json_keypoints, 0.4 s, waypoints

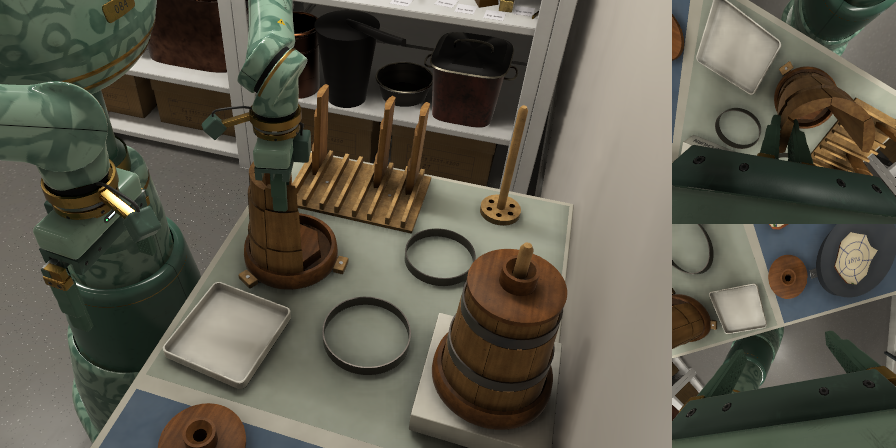R 300 -292 253, -1 0 -100, 0 -100 0, 110. L 363 -7 163, 1 -5 -100, -30 95 -5, 11. Base. Camera 713 -643 796, -28 67 -69, 93 38 0
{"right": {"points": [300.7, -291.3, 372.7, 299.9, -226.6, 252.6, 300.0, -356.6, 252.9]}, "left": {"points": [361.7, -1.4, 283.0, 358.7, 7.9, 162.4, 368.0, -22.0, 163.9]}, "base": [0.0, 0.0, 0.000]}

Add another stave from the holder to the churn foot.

{"right": {"points": [300.6, -291.3, 372.8, 299.8, -226.6, 252.6, 299.9, -356.6, 252.9]}, "left": {"points": [362.0, -1.8, 276.7, 360.6, 2.5, 156.3, 366.7, -16.9, 157.3]}, "base": [0.1, 0.0, 0.000]}
